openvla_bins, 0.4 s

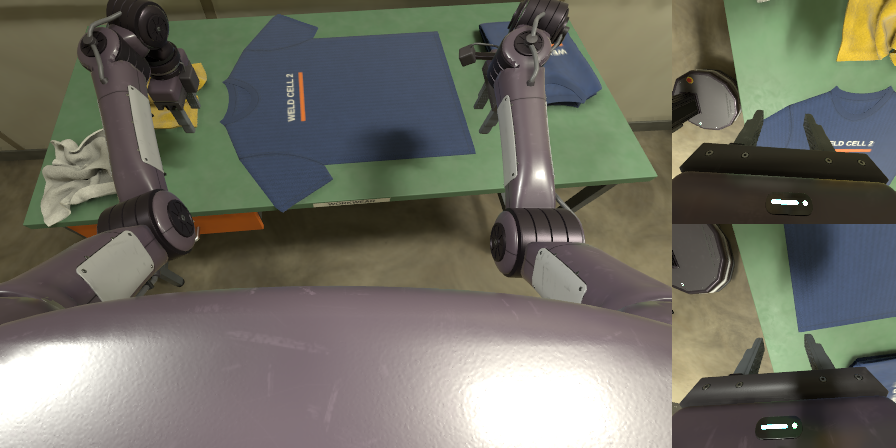R 316 -233 708, 0 40 92, 0 -92 40, 57. L -311 -234 707, -1 41 91, 0 -91 41, 57. Base. Head 0 66. Camera 1546, 0 -41 -91

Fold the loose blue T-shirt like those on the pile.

129 128 129 128 128 128 132 129 127 128 128 128 128 132 187 77 140 128 128
